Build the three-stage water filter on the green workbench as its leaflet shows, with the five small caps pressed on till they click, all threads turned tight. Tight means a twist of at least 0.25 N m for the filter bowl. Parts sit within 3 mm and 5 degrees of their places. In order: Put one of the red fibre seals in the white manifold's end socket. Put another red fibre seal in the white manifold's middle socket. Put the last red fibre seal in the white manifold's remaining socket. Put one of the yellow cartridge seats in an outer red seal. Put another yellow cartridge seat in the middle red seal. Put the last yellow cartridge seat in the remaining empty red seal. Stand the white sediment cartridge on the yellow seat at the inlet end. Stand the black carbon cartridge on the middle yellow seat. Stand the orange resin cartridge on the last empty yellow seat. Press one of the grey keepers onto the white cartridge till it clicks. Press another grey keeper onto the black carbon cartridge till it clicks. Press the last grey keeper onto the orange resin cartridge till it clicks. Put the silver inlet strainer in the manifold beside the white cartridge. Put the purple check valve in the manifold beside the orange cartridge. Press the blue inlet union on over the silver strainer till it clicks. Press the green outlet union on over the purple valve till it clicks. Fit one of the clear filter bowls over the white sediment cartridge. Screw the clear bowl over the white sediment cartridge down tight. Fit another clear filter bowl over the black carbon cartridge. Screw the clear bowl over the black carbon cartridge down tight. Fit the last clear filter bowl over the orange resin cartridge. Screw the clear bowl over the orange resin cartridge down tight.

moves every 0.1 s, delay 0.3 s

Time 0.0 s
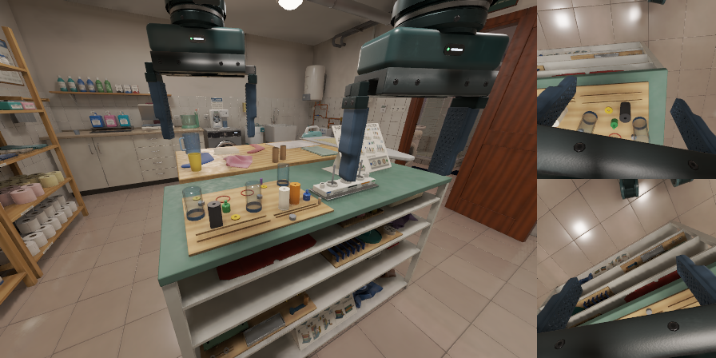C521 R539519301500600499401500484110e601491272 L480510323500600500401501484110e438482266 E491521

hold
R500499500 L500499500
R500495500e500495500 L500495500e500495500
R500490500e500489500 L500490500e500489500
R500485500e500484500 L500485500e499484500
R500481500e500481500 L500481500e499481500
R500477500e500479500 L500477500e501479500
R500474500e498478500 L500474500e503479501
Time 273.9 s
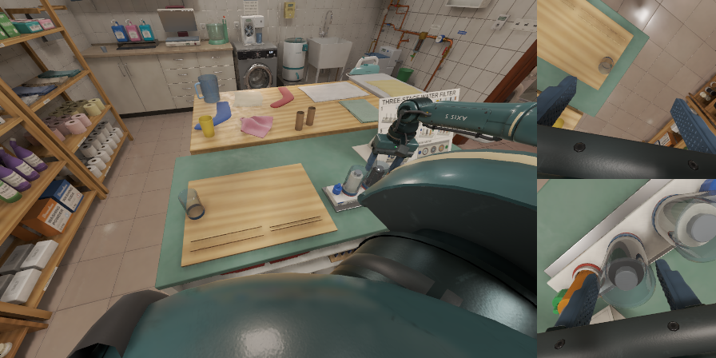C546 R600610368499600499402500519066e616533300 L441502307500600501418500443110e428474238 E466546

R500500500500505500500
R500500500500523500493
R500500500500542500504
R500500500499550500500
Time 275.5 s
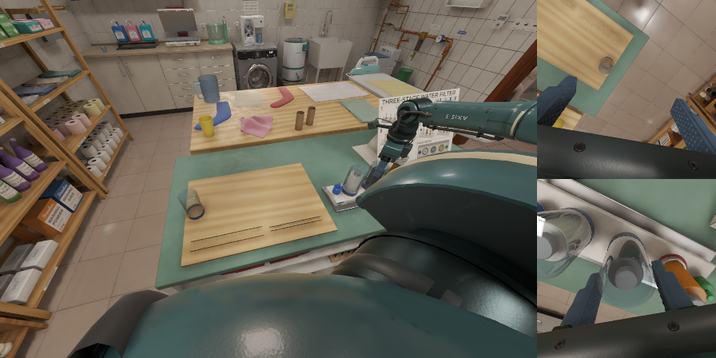C546 R600611368500600500569500572058e616532300 L441502307500600501418500443110e428474238 E466546

R499499501499552501500e500503501
R500499502500552501500
R500499502500552501500
R500499501500552501500
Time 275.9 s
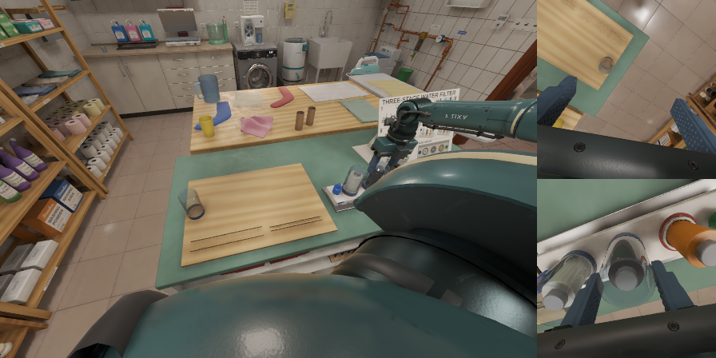C546 R600611368501600499600499494058e616532300 L441502307500600501418500443110e428474238 E466546

R500499501500552501500
R500499501500552501500
R500499501500552501500
R500499501500552500500e500502501
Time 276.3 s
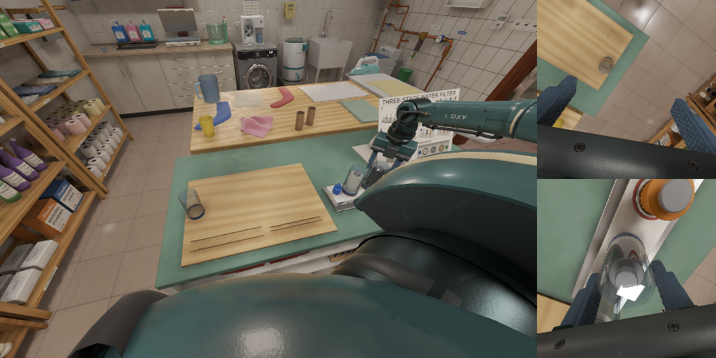C546 R600611368500600499574499433057e616531300 L441502307500600501418501443110e428474238 E466546

R500499501500552500500
R500499501500552500500
R501499501500549500500
R501499500500536500500
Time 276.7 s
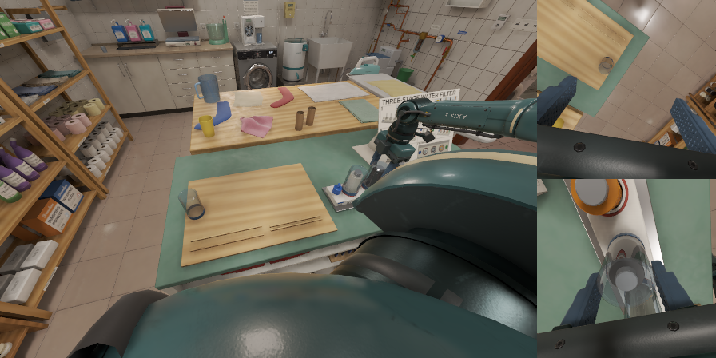C546 R600611368500600499507499400057e616531301 L441502307500600501418500443110e428474238 E466546

R500499500500524500500
R500499500500518500500
R500499500499515500500
R500499500499509500500
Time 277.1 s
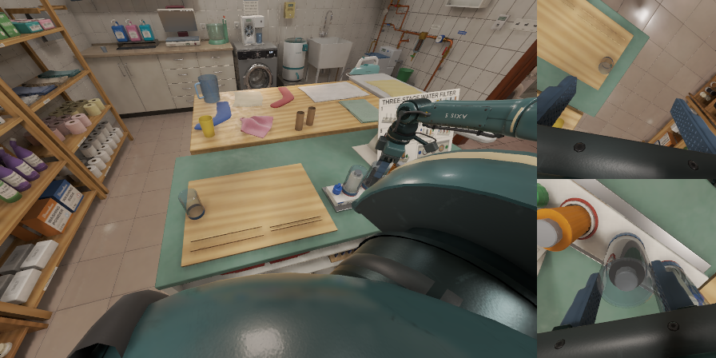C546 R600611368500600500448500415057e616530301 L441502307500600501418500443110e428474238 E466546

hold
R500499501500502501500
hold
hold
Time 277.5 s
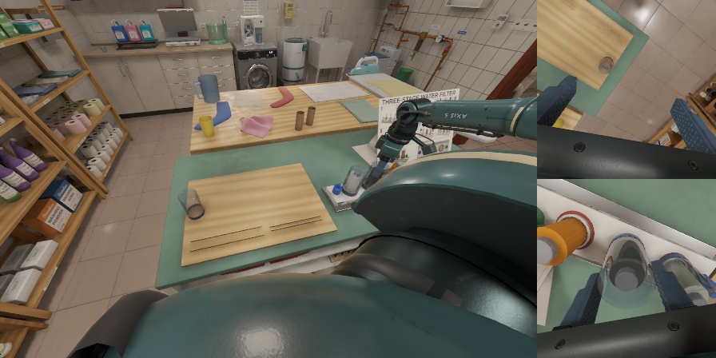C546 R600611368500600500435500424058e615530301 L441502307500600501418500443110e428474238 E466546

R500499501500501500511
hold
hold
hold
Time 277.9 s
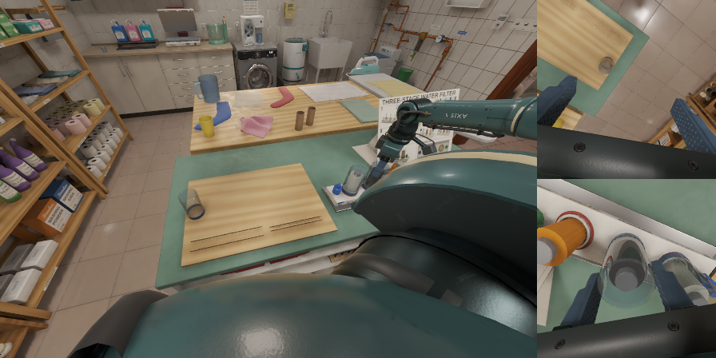C546 R600611369500600500434500425058e615530301 L441502307500600501418501443110e428474238 E466546

R499498499
R499489499499497500500e502502496
R496479499500494500500
R487469498500489500500
R477463497500485500500
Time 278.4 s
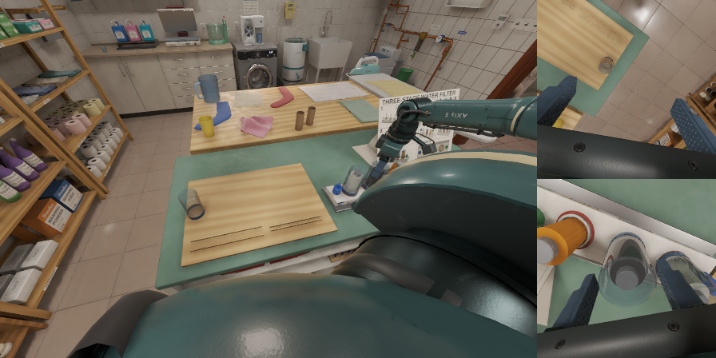C546 R600610368500600499434500425068e616530300 L441502307500600501418500443110e428474238 E466546

R466468496500482500500
R457477495500481501500
R449487493500481501500
R446494492500482500504
